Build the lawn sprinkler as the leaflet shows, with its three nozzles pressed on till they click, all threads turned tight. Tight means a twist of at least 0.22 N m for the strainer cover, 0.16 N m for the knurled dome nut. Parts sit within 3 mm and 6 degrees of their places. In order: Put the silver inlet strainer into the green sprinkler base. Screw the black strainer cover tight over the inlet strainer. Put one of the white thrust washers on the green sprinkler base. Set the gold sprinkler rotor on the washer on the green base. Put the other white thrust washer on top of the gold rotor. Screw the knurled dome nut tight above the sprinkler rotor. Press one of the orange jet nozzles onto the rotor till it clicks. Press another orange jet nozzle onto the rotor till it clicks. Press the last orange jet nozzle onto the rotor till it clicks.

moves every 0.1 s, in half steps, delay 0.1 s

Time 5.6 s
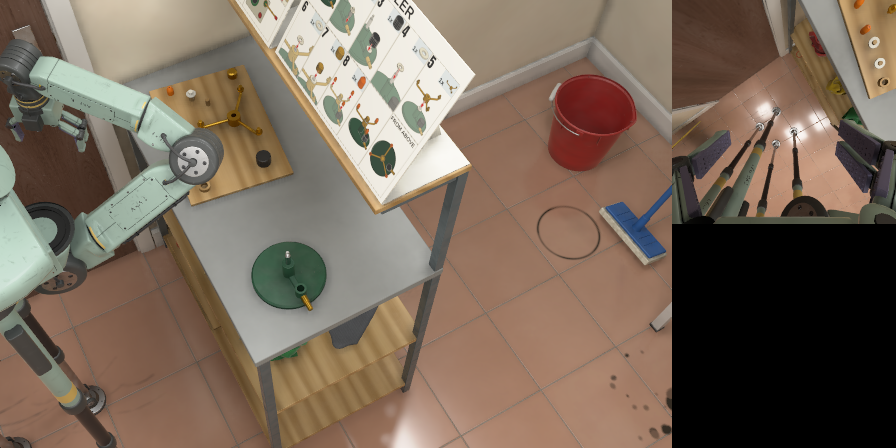C558 R356838506496600505600504494120e439809476

hold
R516502503503494497500
R540502504507484494460
R572504510513466486460e530528461
R599506513519446476460e539516417
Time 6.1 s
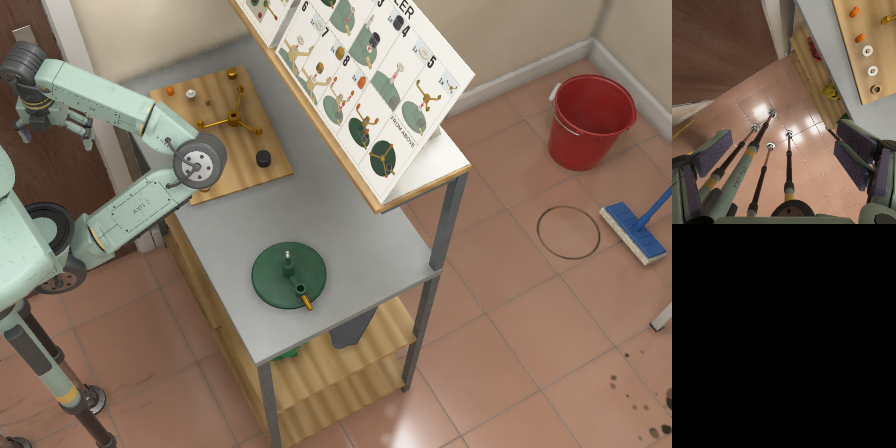C558 R360838506497600507600503499117e441812476

R614508515524432467460e537504381
R618508515522422460460e530500362
R618508515517414453460e524512373
R615506516510412448460e518528394
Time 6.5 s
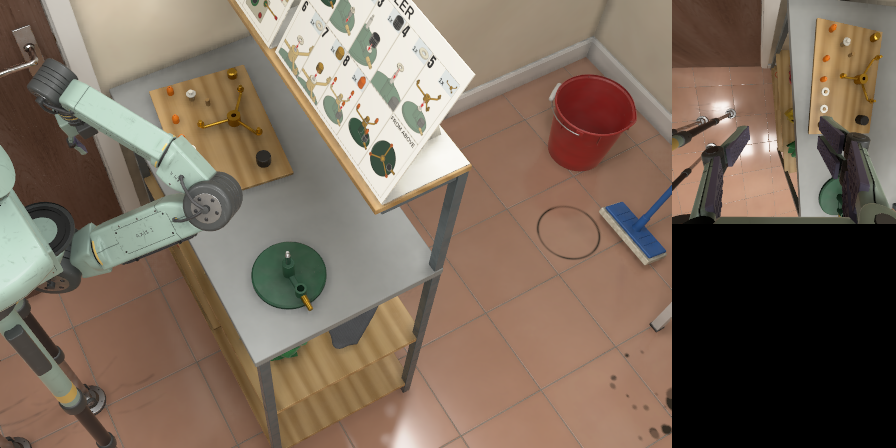C558 R384840510513596525585476548080e448815454

R614506515503412444460e521552424
R610506514496416446464e520566445
R610506514487416446500e510552437
R613508513478416446500e497524418
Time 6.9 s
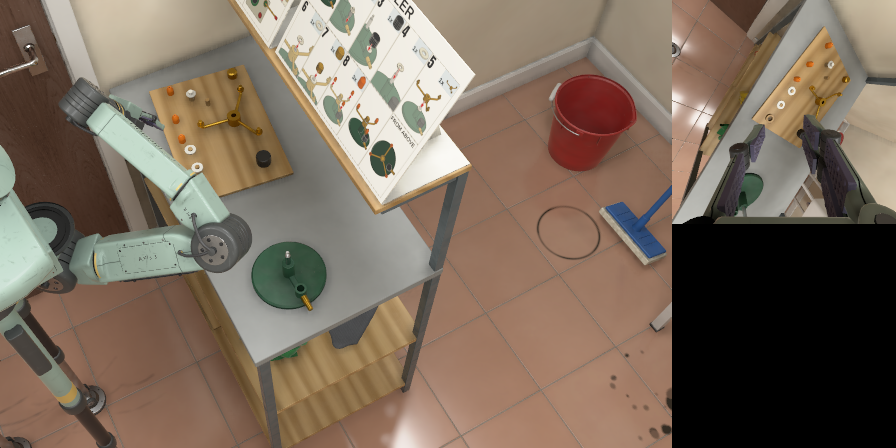C558 R407841513526588539529455584043e453824438

R614508513473418448500e482492402
R618510515468420453500e477482413
R616516514466426459500e478482436
R615528516466434463500e487494461
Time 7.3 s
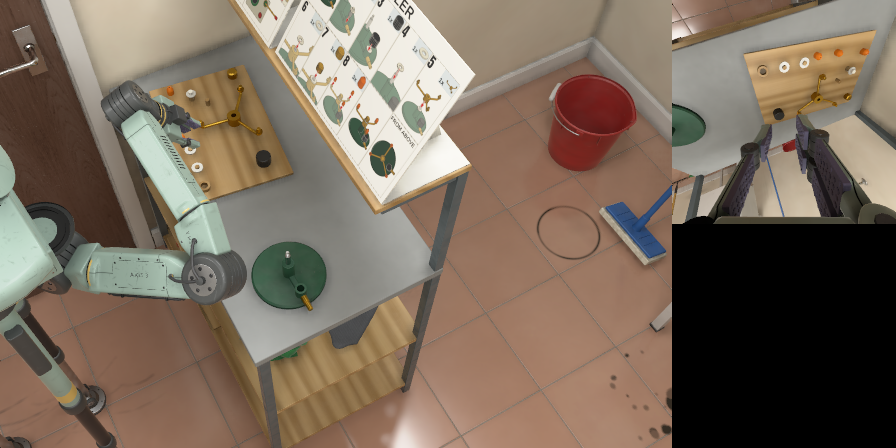C558 R427843515533586539472470591030e451826421

R603538515470444469500e497512481
R572542515480462480500
R541538512488478488500
R516524507
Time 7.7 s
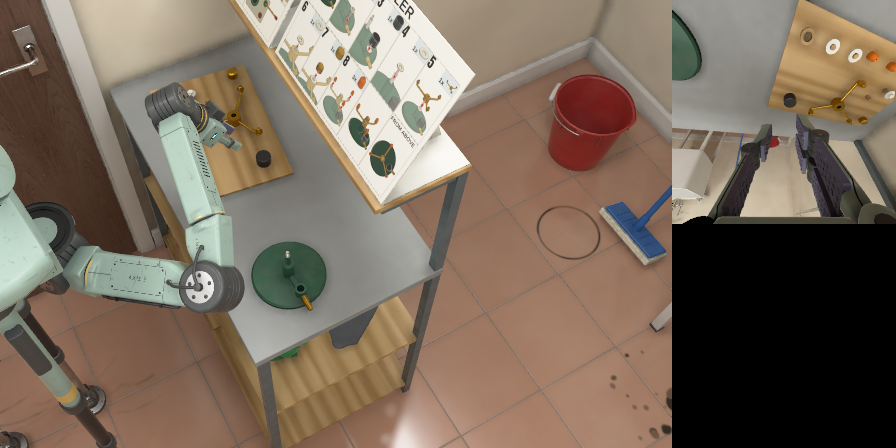C558 R447850518536587534435497576030e450828416

hold
hold
R500500500
B500501500
B500505500
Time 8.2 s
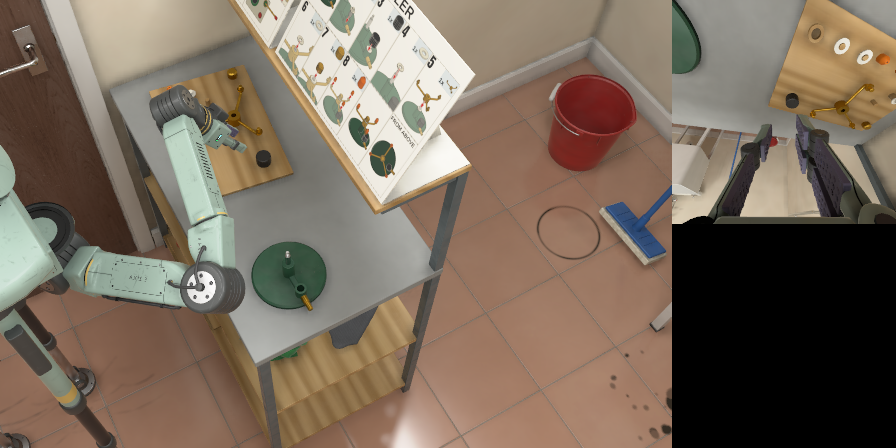C558 R449853519537587534432500573030e450829416

B501512500
B501521500
B502528500
B502534501
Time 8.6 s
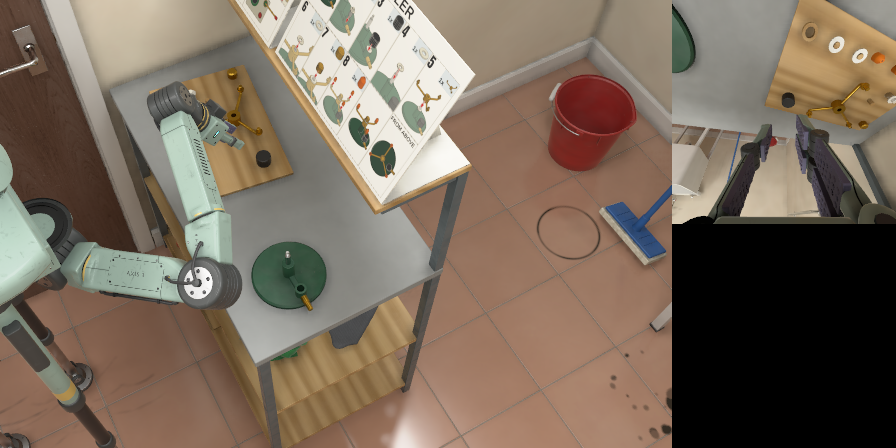C558 R447853522537587534432500573030e448829419

B503538501
B502541501
B503542500
B502540500
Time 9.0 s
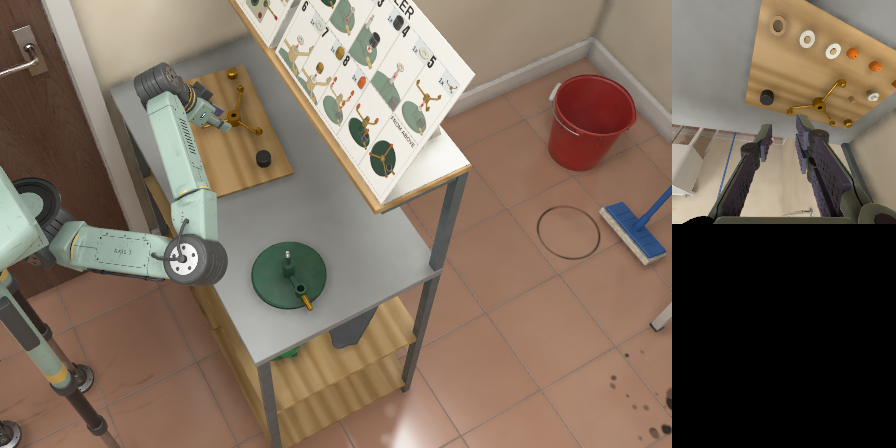C558 R440853533537587534432500573030e439829432

B502537500
B502533500
B502528501
B502521501
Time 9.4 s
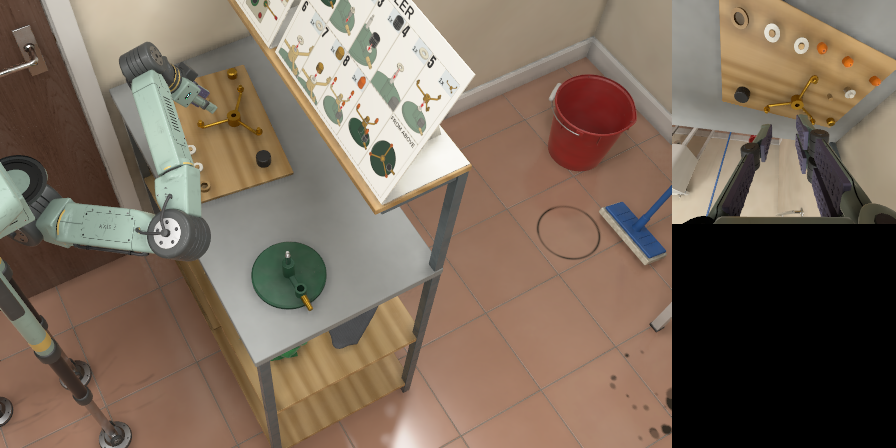C558 R431853547537587534432500573030e431829445

B501513500
hold
hold
hold
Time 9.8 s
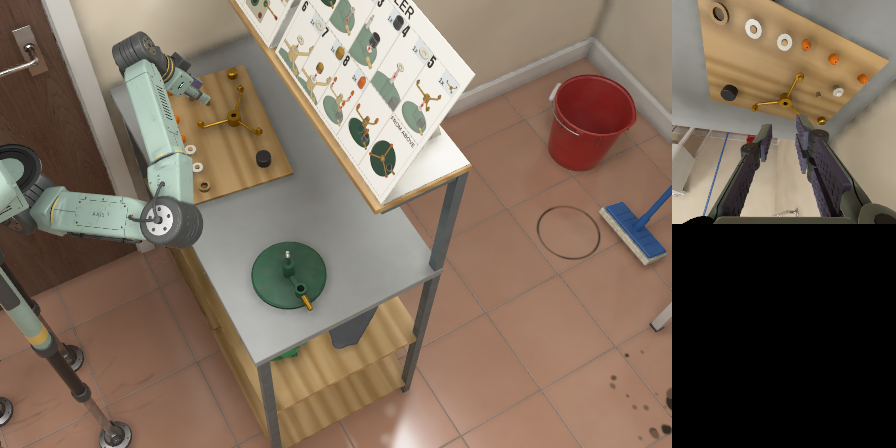C558 R426853554537587534432500573030e427829450

hold
hold
R492514518497498501500
R483528538494494504500
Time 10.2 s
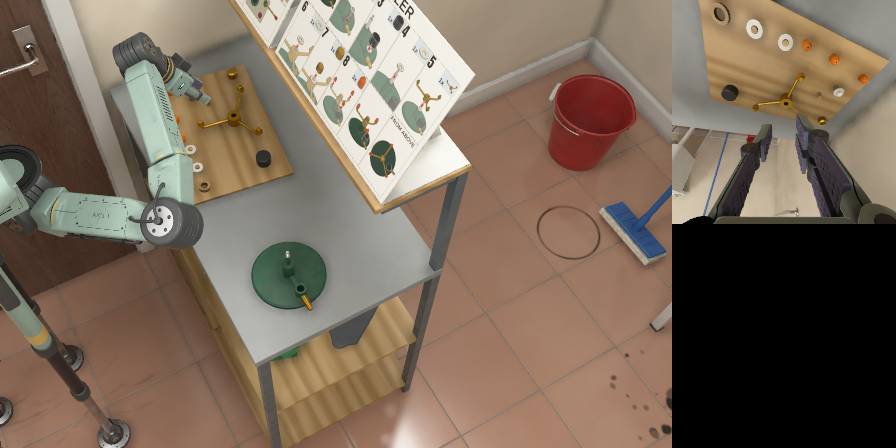C558 R426853553537587534432500573030e427829450

R472546564490488507500
R467556579487484510500
R462562586486480511500
R463562584485478513500
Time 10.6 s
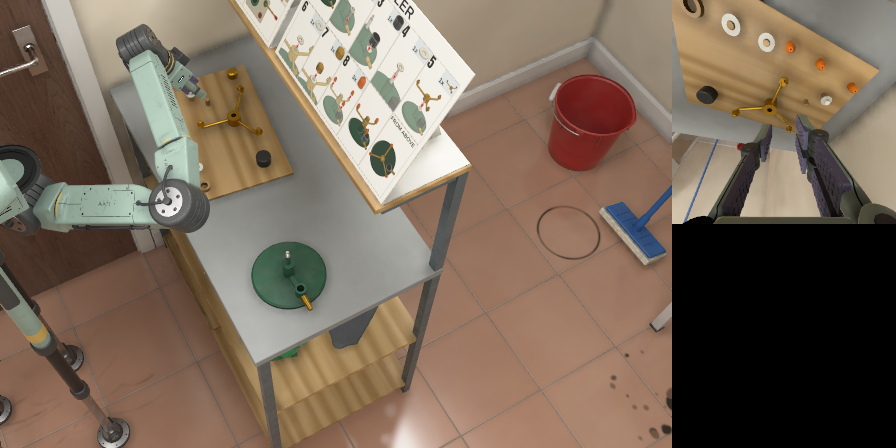C558 R422860562532590531428501569030e430829463

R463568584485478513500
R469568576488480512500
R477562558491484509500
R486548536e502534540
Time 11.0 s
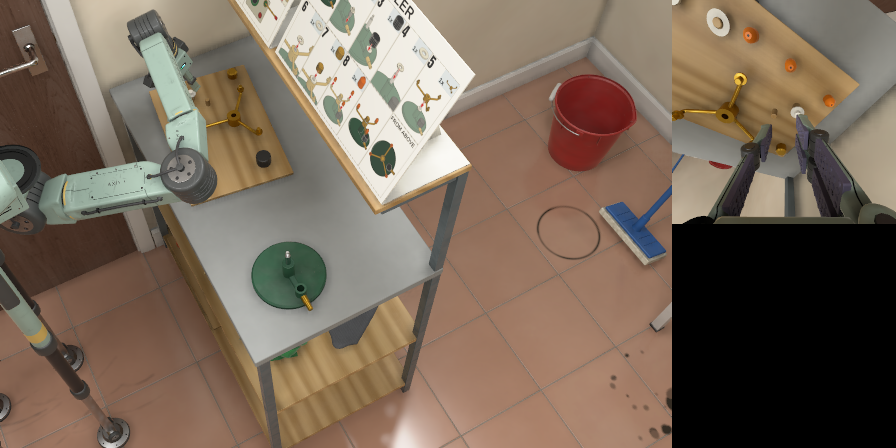C558 R414875581518595524418501557030e432833482

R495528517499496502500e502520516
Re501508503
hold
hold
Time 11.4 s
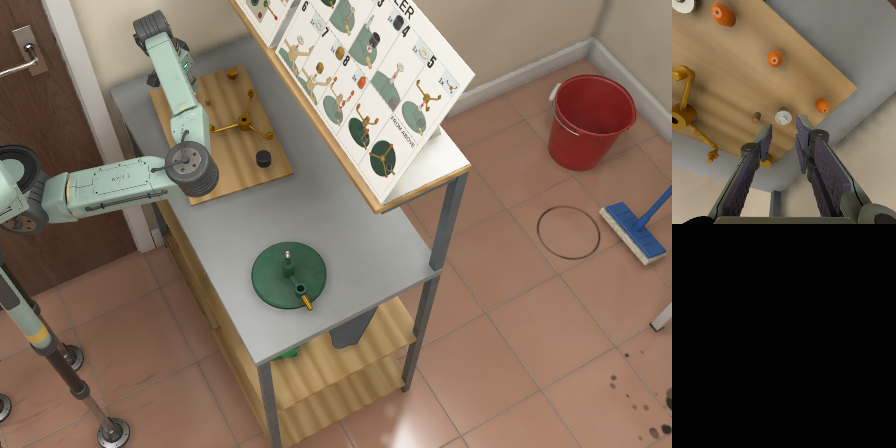C558 R412882586515596523415500553030e432837488

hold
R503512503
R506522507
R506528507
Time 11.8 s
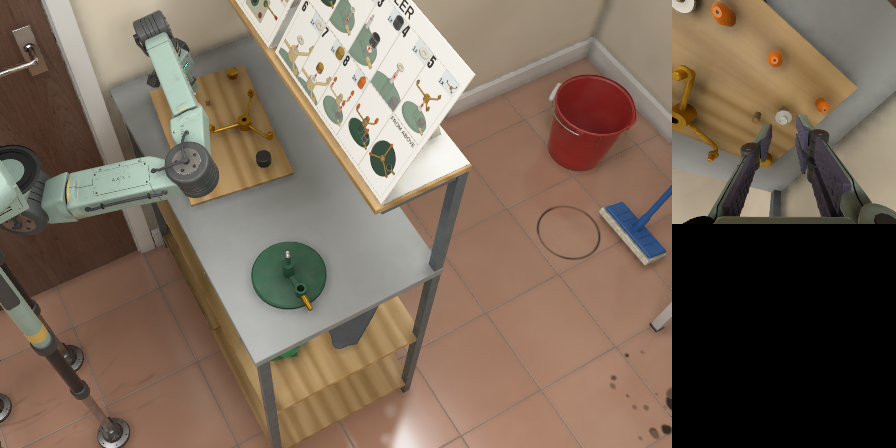C558 R413882586515596523415500553030e432837488

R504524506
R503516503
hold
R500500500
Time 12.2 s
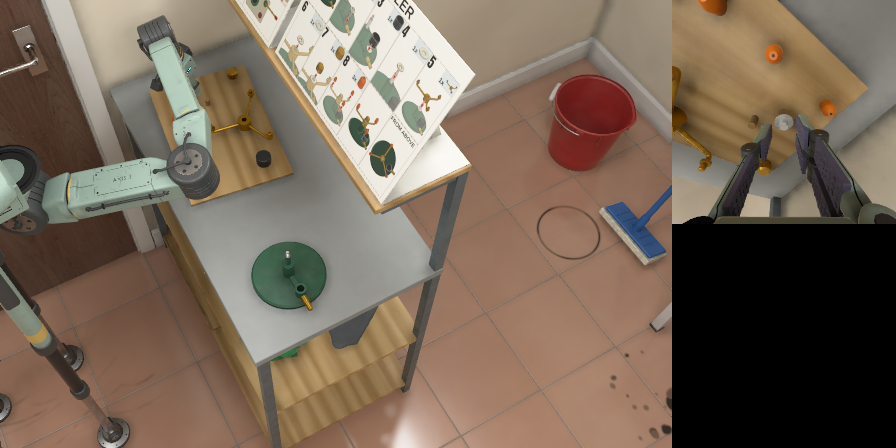C558 R413887588515596523415500553030e432839488

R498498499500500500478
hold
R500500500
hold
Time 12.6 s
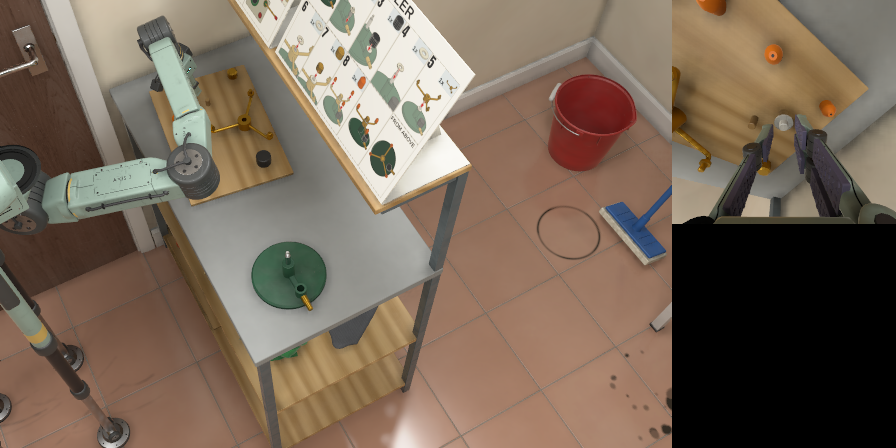C558 R413887588515596523415500553023e432839488

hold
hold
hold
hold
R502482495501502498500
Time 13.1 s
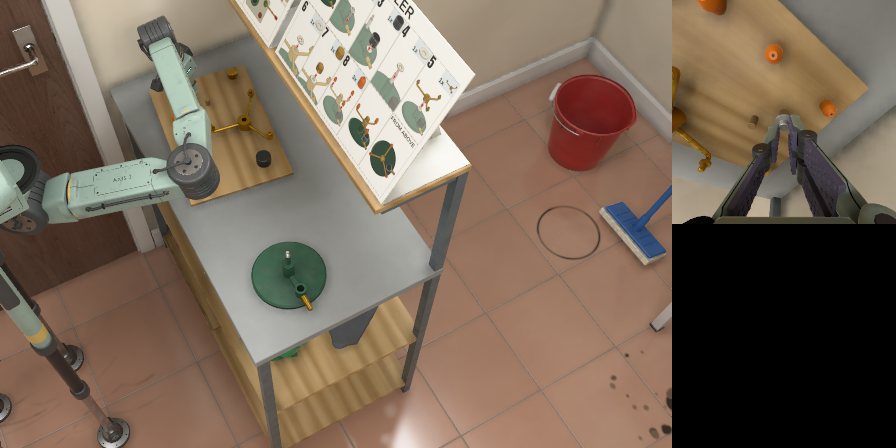C558 R413887588515596523415500553011e432839488

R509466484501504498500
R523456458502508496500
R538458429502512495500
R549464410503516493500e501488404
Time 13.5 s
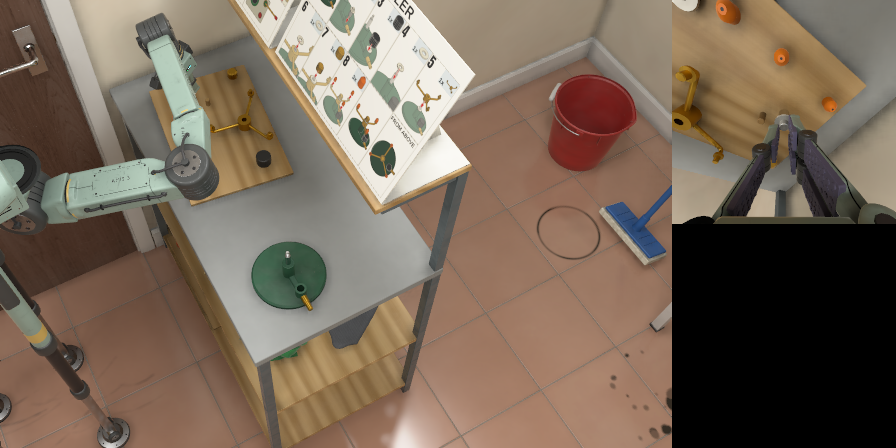C558 R415881584517596523417501555011e432836484

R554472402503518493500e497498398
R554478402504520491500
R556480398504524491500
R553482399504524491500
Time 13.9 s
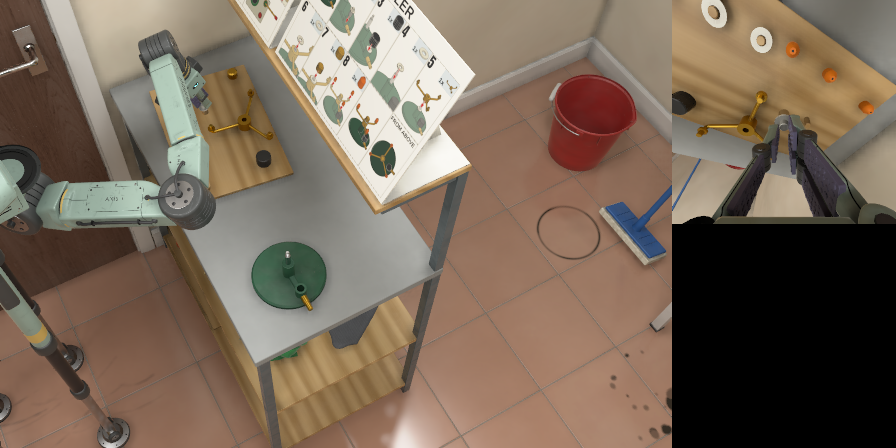C558 R426875565525594524424504565011e432835464

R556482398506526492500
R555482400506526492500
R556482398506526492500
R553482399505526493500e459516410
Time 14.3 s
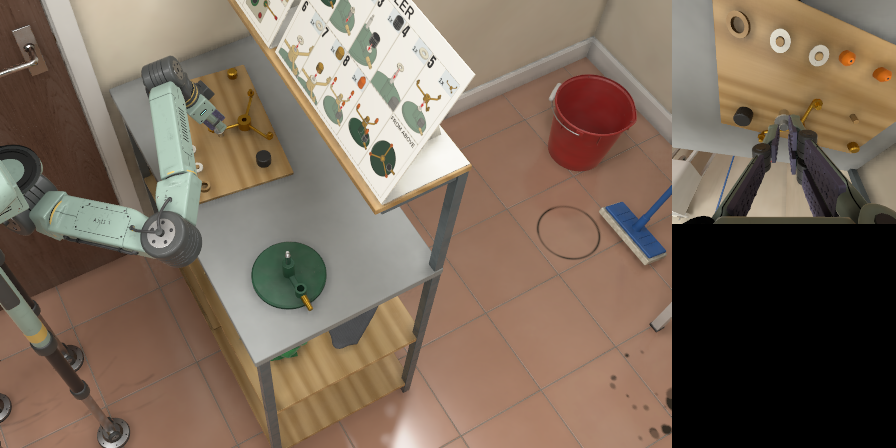C558 R437871544535591523437505578011e426835442

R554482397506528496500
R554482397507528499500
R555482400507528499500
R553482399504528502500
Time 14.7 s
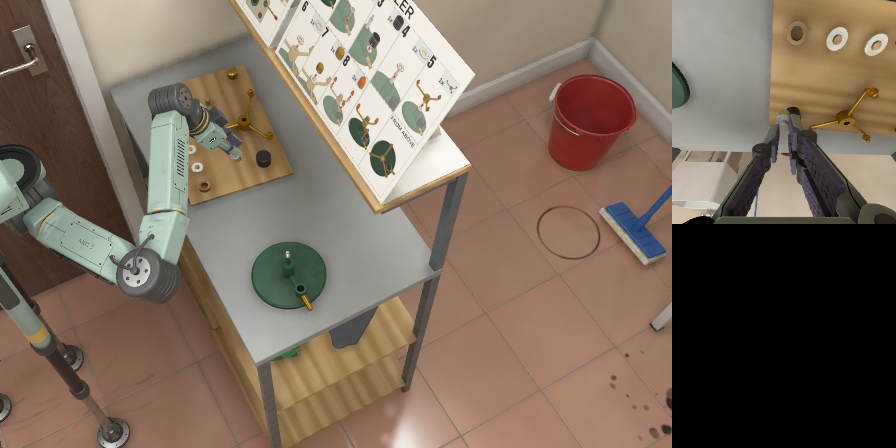C558 R449867523542589520454502589011e416838424

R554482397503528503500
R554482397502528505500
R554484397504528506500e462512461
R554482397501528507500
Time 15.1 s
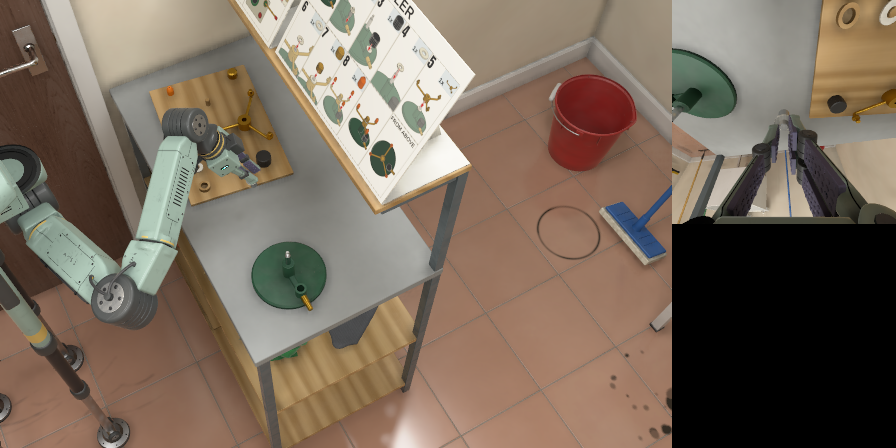C558 R460864502543589515471498596011e407840412

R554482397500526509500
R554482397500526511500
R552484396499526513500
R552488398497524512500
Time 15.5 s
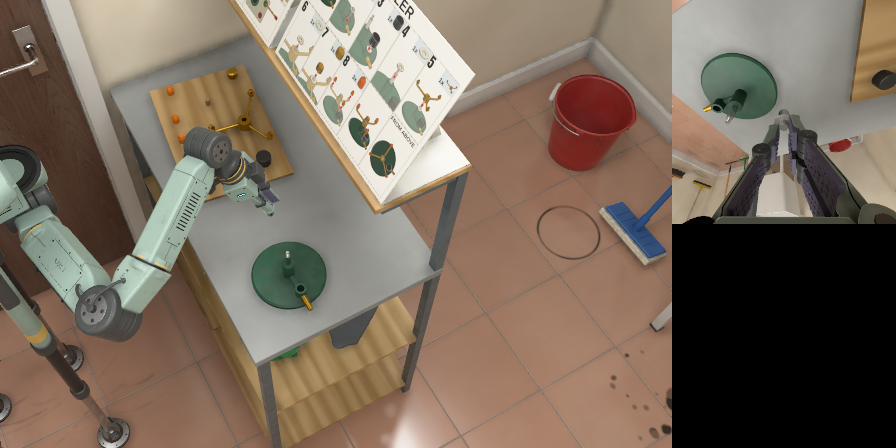C558 R471860481539592508490495599011e401840407

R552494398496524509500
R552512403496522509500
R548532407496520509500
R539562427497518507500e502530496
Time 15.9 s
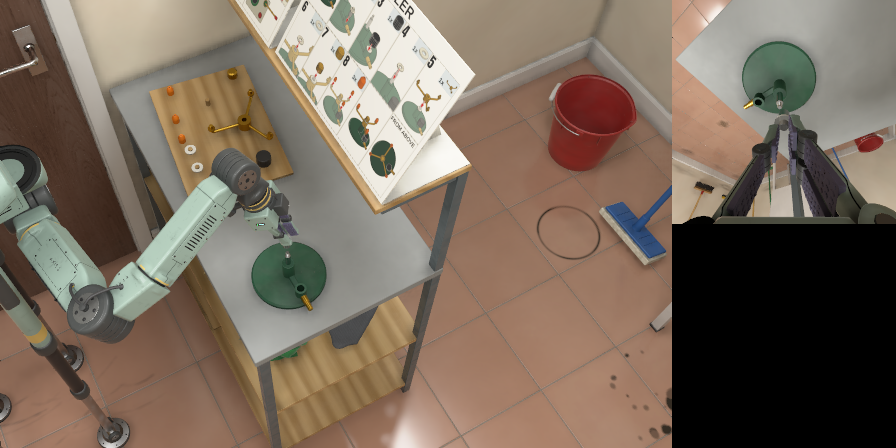C558 R481859460532595501507497600011e399837406

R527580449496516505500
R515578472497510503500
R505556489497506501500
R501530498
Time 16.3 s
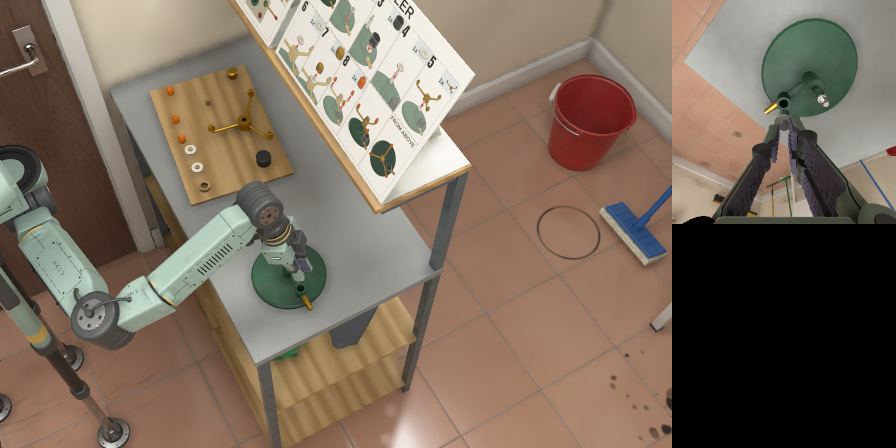C558 R488873448527596496518499598011e399844405

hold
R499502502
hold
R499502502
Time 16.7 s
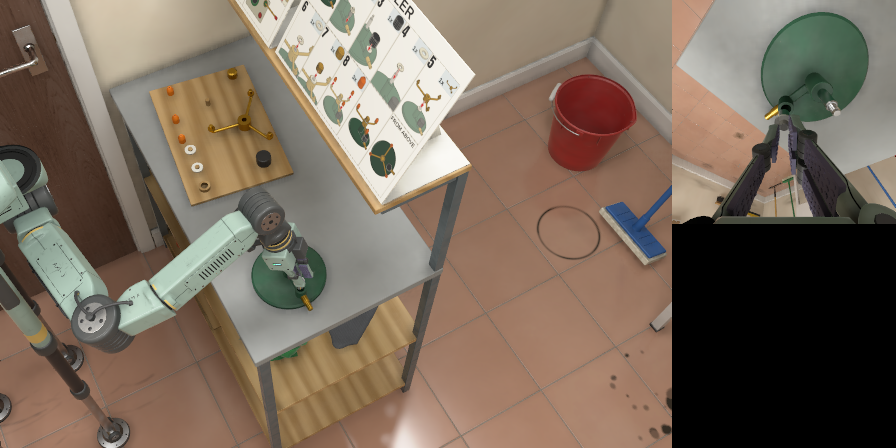C558 R488877448527596495519500598011e398846404

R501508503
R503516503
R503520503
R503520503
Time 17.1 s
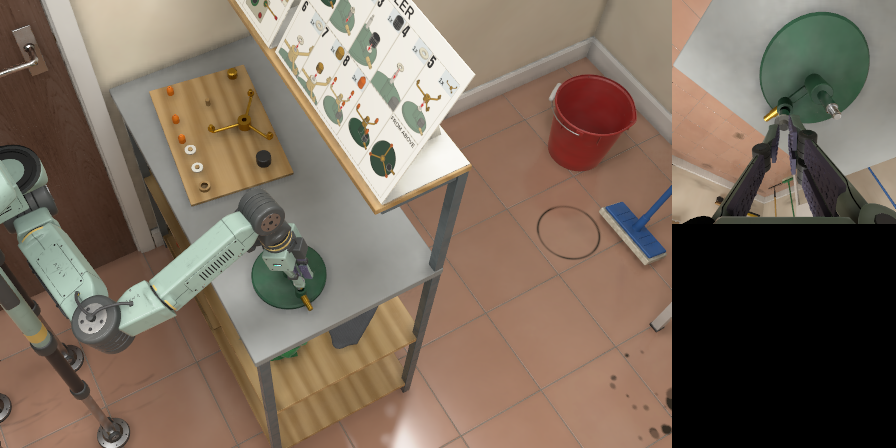C558 R488878448527596495519500598011e399846404

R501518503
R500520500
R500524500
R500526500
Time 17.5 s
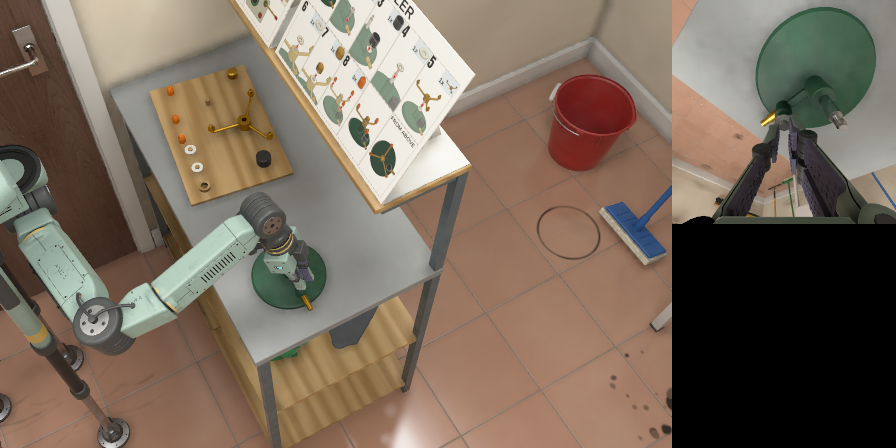C558 R488882449528596495519500598011e399848404

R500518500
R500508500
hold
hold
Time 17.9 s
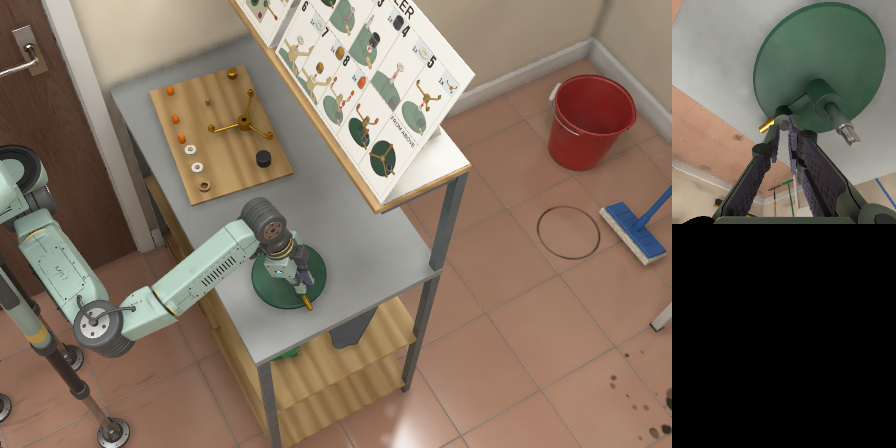C558 R488886449528596495519500598011e398850404

R500502500499500502512
hold
hold
hold
hold
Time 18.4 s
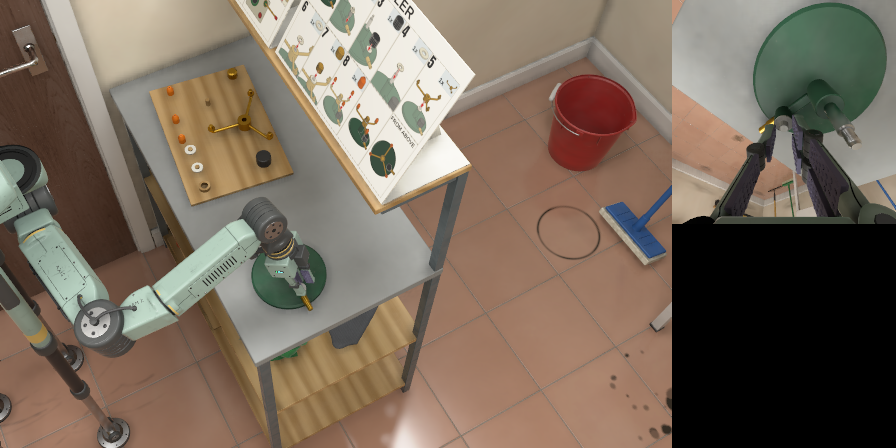C558 R488886449527596495519500598023e398850404

hold
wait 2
R499476502501500498500
R498450504500496496527
R491420516500492491500
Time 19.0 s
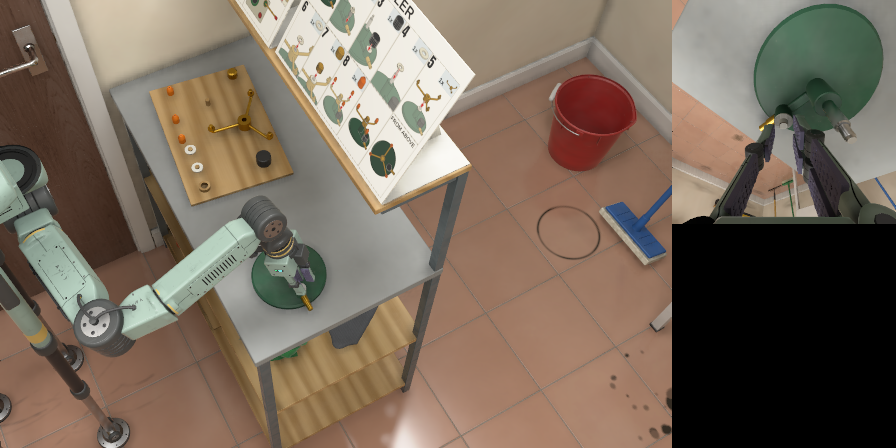C558 R488883449528596495519500598023e398849404

R483412534499486488500
R471422560498482484500e493474497
R460448581497480481500e496490498
R452478594497478483500e502504501
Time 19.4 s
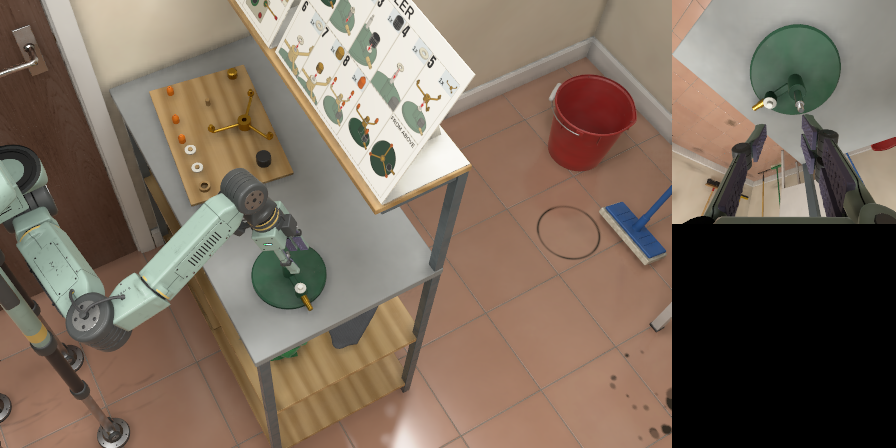C558 R484867458537593497508500600048e397842404

R448498602494476484500
R451510605494474489500
R457514608492474494500
R461514614490472502500
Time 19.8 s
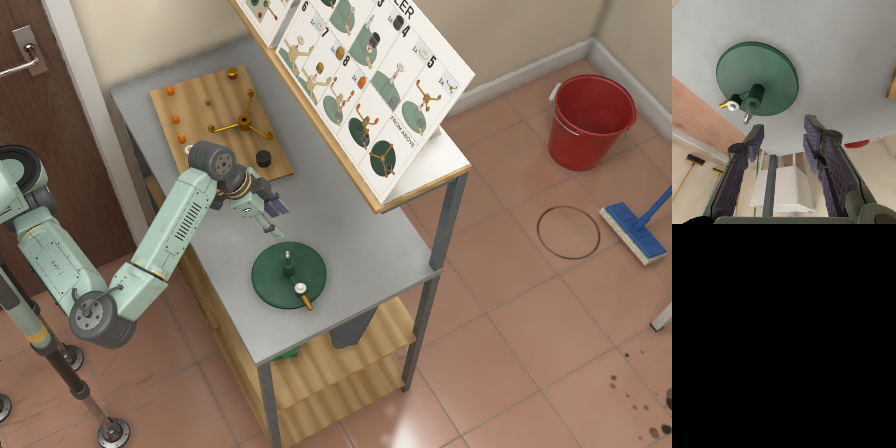C558 R473866479547588501491504600050e399842405

R467512614490472509500
R473512611490474517500
R477514612489474524500e573484587
R483514608492474529500
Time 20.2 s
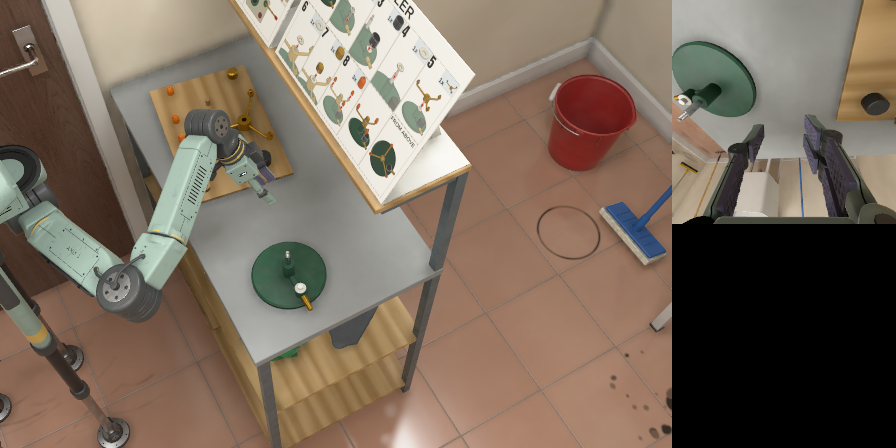C558 R467869501540592502472510596050e410837416

R485514607493476532500e558474596
R488516602493478530500e547462597
R489522600493480530500
R490540596496482529500
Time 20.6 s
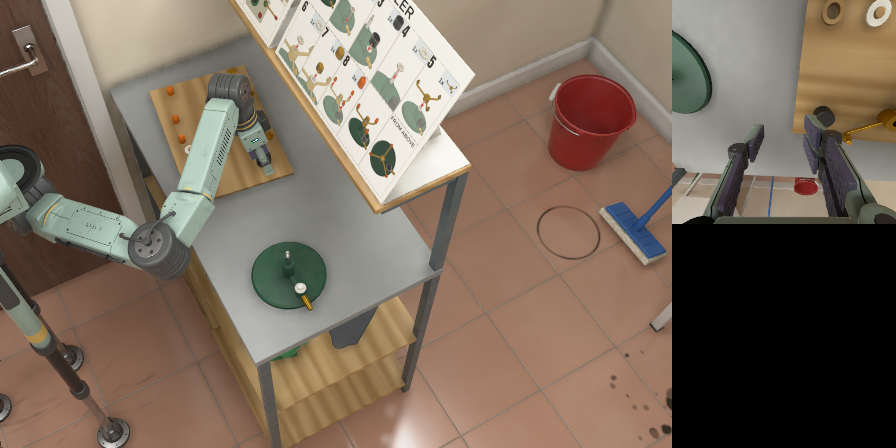C558 R464872523519598501455508589050e423832436

R492558586499484528500
R494562558499488522500
R496552529501492513500
R499530508
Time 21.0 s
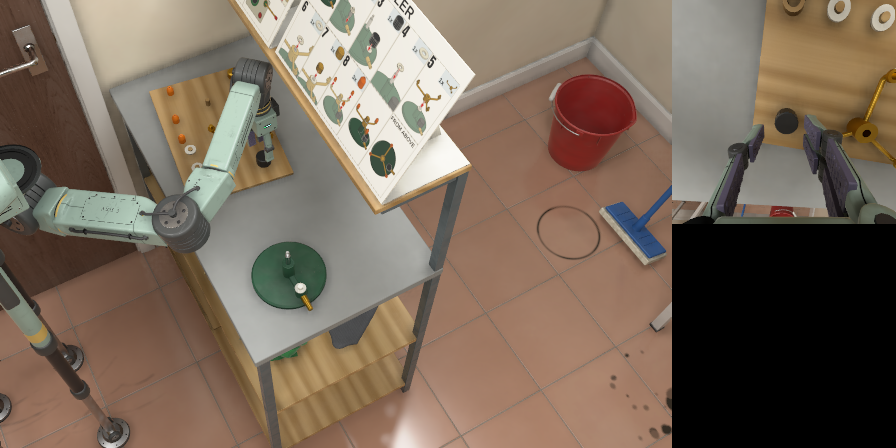C558 R462883538501600499445501584050e430836455

hold
hold
hold
R501500498
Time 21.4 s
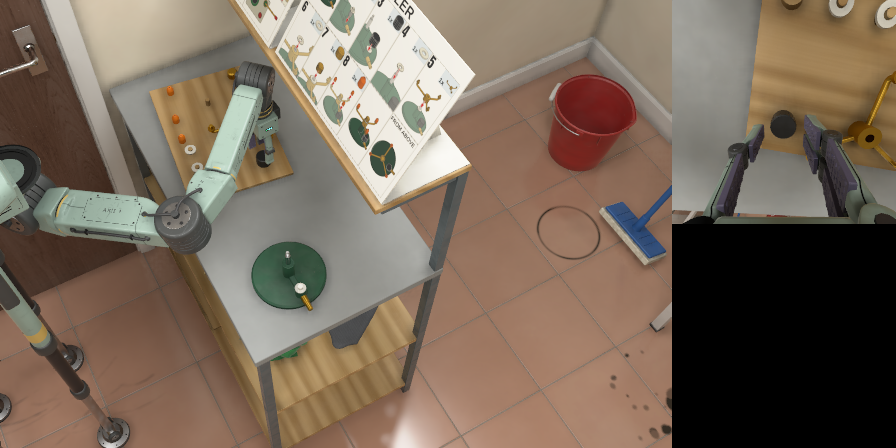C558 R462886539500600500444500583050e431839455

hold
R501500498
R501500498
hold
hold
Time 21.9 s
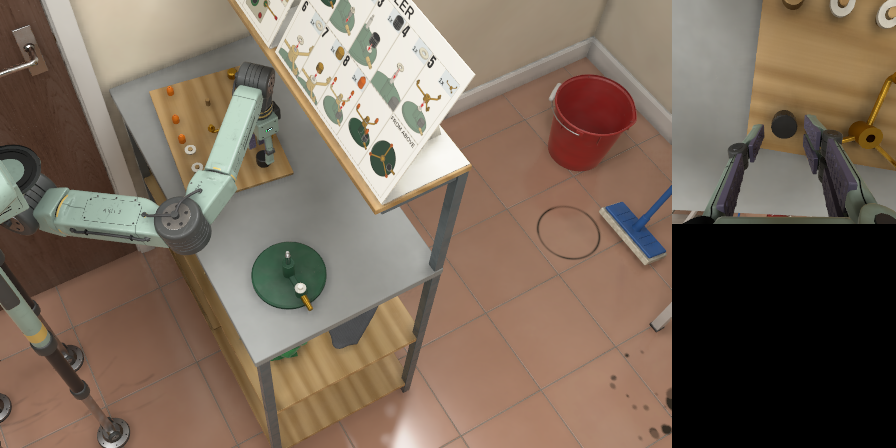C558 R462886539500600500444500583050e431839455

hold
R500514500
R500528500
R499536502
R501530503
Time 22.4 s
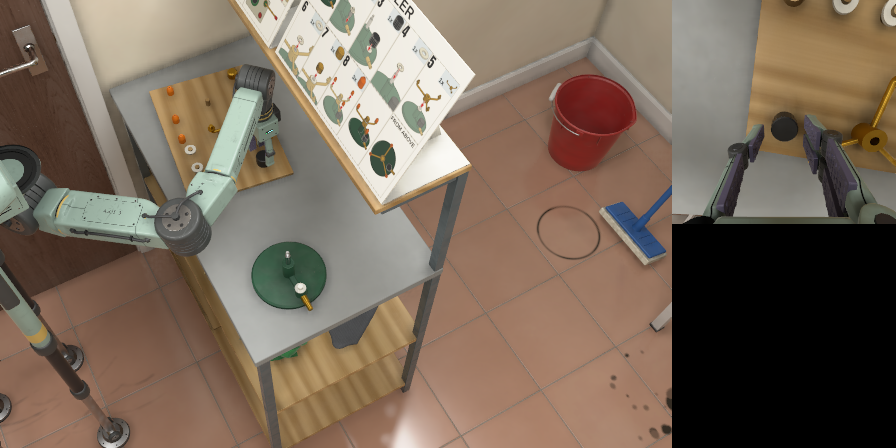C558 R462888538500600500444500583050e431840455

R500518500
R500508500
hold
R500500500500500500473
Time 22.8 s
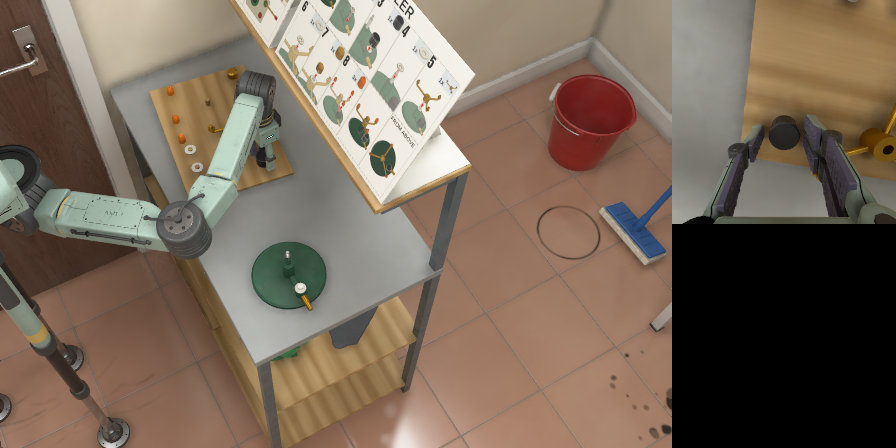C558 R462892539500600500445500583050e431842454

hold
hold
hold
hold
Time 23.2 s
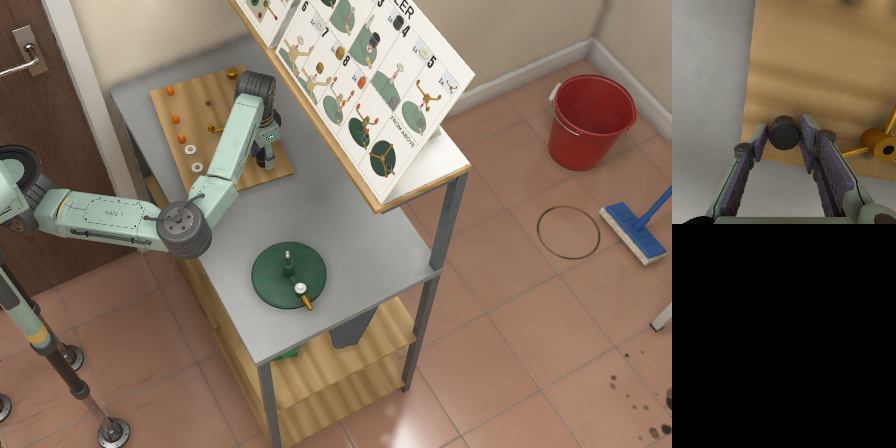C558 R462892539500600500445500583040e431842455

hold
hold
hold
hold
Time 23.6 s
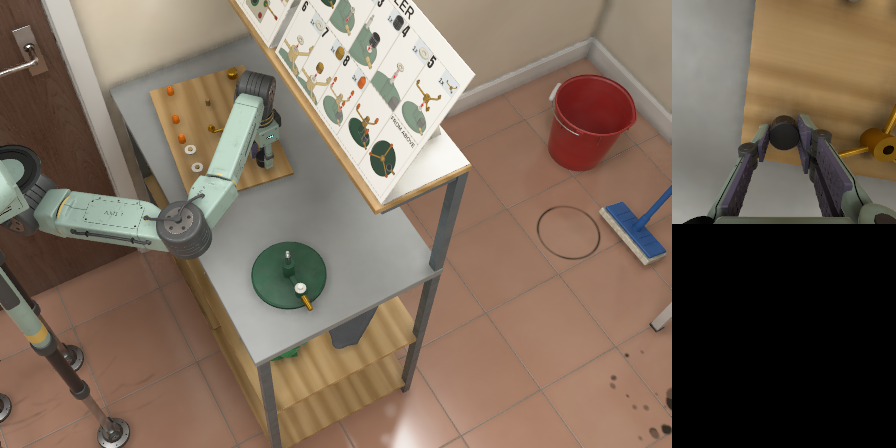C558 R462892539500600500445500583034e431842454

hold
hold
hold
R499500502
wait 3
R501476498500502496500
R501452492501504492500
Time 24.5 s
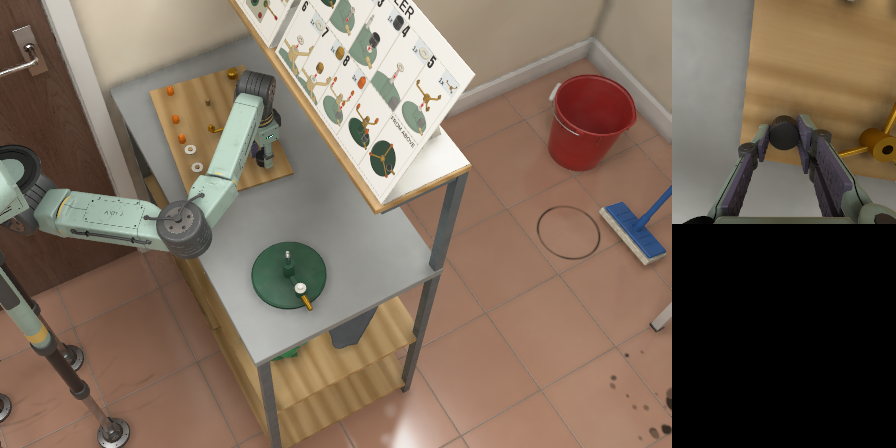C558 R462892539500600500445500583034e431842455

R502430470503510484500
R506422446504514476500
R508434427507518470500
R510450417507520470500
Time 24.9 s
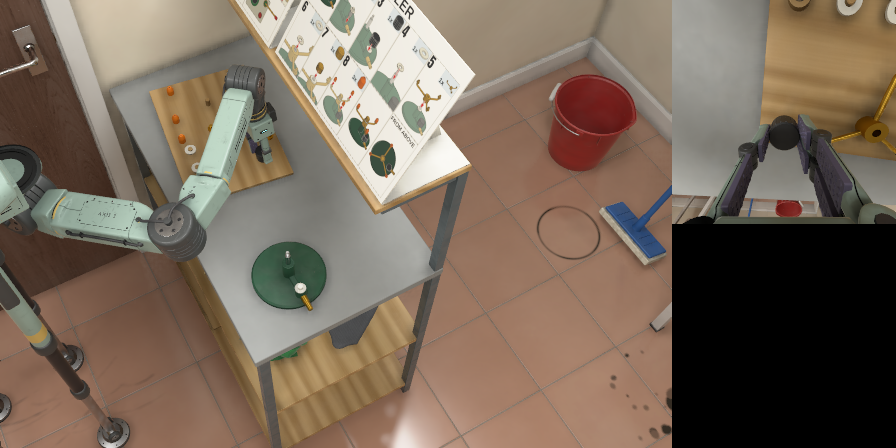C558 R463880533511599502450504587034e428835448

R511466411508520471500
R511474406510522472500
R511480402511524474500e438512403
R514480399512524477500e435520410
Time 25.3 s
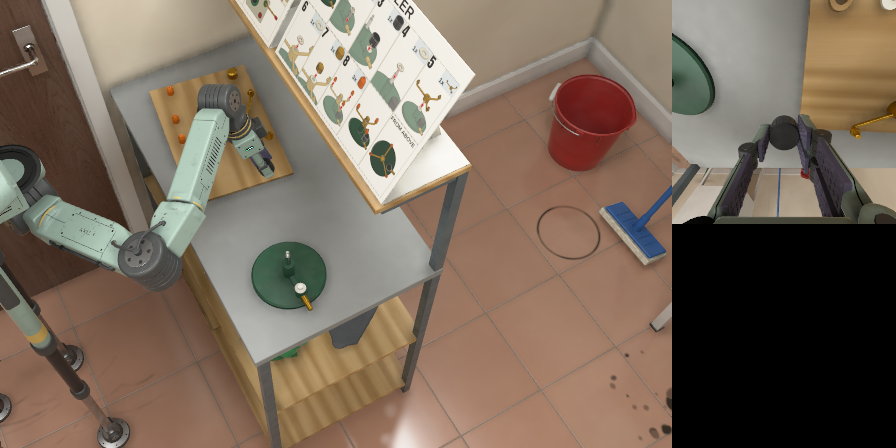C558 R465872515533594505465508593034e417831428

R520480391514526482500
R524480391515528491500
R531480391513528501500
R535480391511528509500
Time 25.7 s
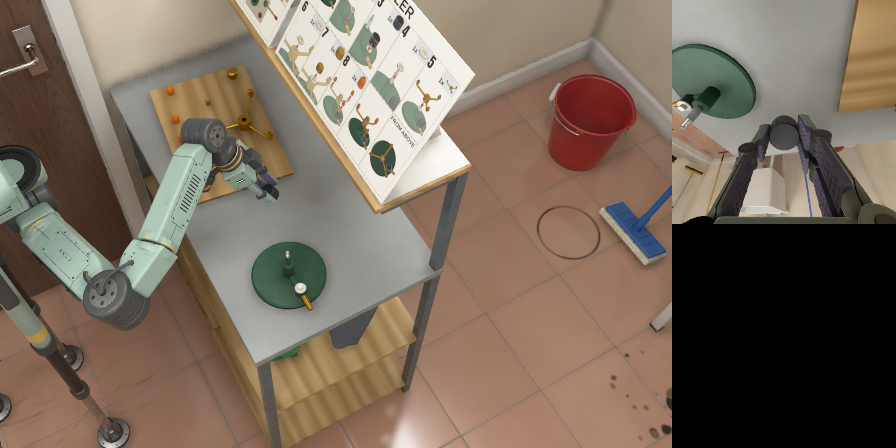C558 R469868494545589507482501598034e404836410

R538480394510528517500
R538484403507526523500
R542488409503524528500
R543494414501522531500
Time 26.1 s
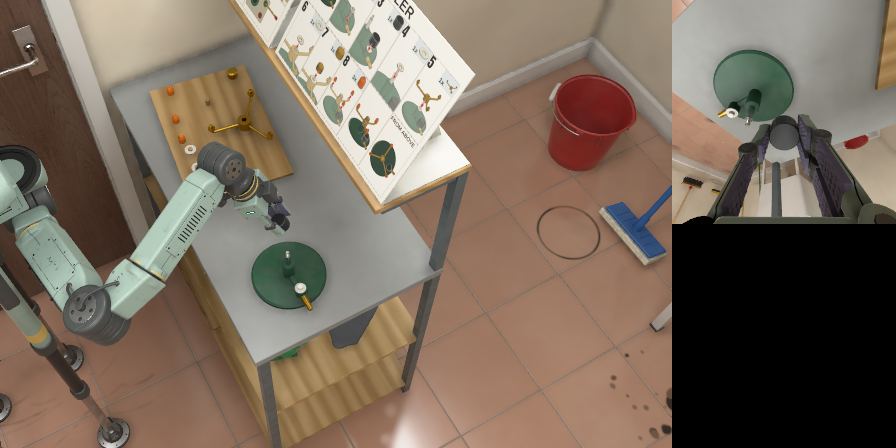C558 R476864472537593506502493600034e397836405

R541510417500522530500
R538532423500520530500e526488525
R532562438498518530500e526492525
R523580453496518529500
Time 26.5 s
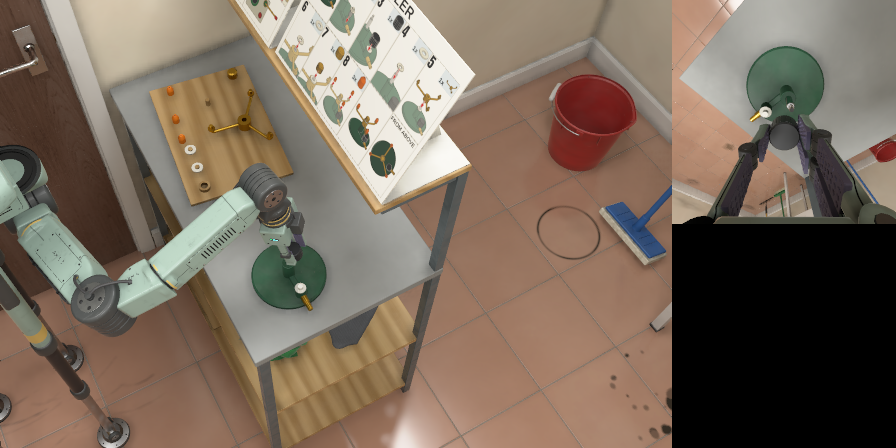C558 R485866456516599503519494598034e402834409

R511576474496512520500
R504560491497508512500
R501532498
R500512500
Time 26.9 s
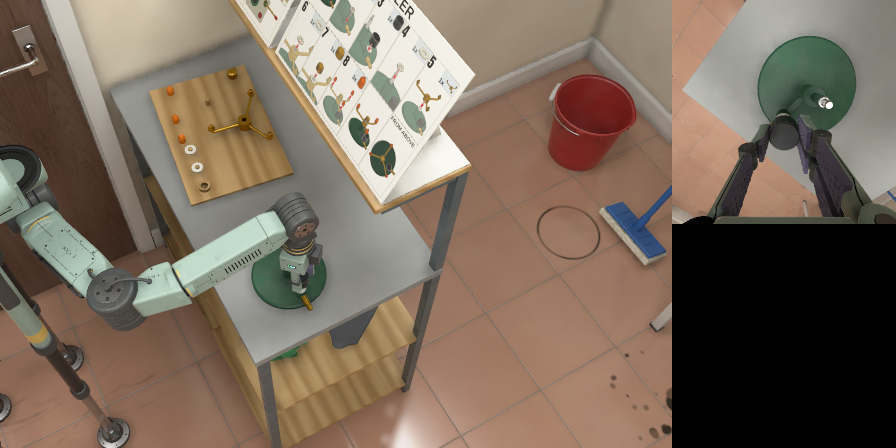C558 R488880449500600500528499596034e406836413

hold
hold
R500508500
R500516500
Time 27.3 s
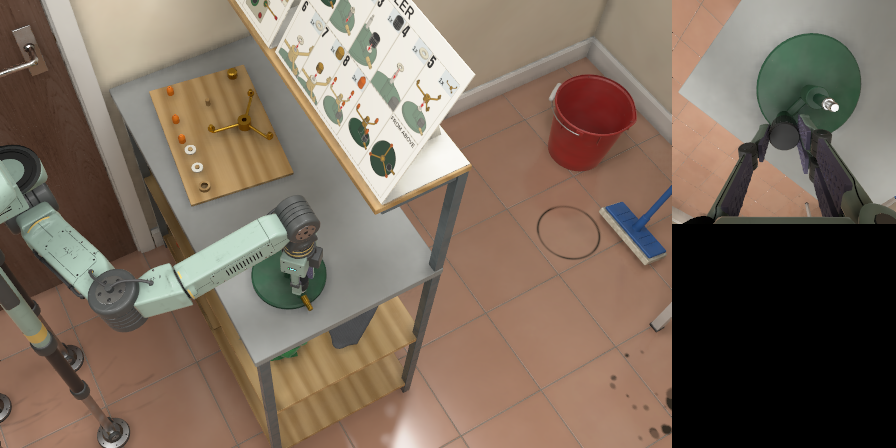C558 R488882449500600500529500596034e406837413

R498520499
R498518499
R500518500
R500516500500506500500
